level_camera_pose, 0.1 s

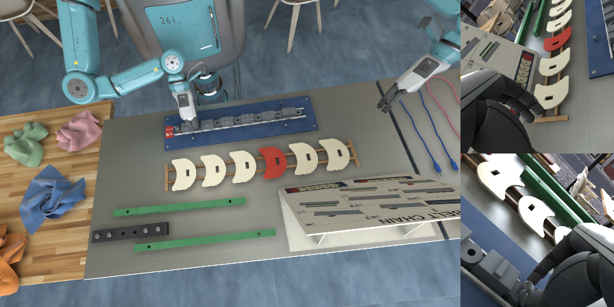R -194 689 398, 1 100 -2, 10 -2 -99, 2, tips 16 34 124, 16 58 125, 6 44 67. L 414 582 386, 0 100 0, 75 0 67, 56, tips 15 -11 124, 21 -82 126, 4 -83 125. Base. Camera 736, -9 93 37, 100 10 0
R452672349501600498510498401002t500500500i500500500m500500500 L604645346500600500575500567056t500500500i500500500m500500500 B500500500

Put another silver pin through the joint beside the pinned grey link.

R452674349501600498510497401000t501505499i501495499
